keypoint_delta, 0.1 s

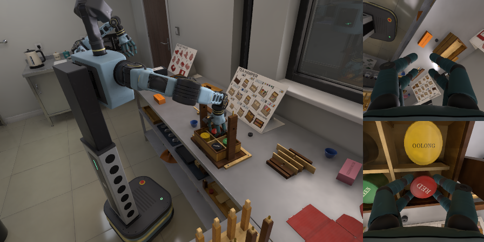R 136 689 929, -5 99 11, -45 -12 88, 35, tips 19 -25 130, 19 26 130, -19 26 131, -19 -26 130. L -381 352 1466, 29 96 4, 41 -16 90, 22, tips 19 19 131, 19 -19 131, -19 -19 131, -19 19 131. Base. Camera 753, -5 54 84, 100 9 0

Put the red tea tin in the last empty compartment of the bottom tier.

R500501500493498514506502487t500503499i500494499m500494499r500505499 L517516507504498509494502499t500504500i500496500m500496500r500504500 B500500500
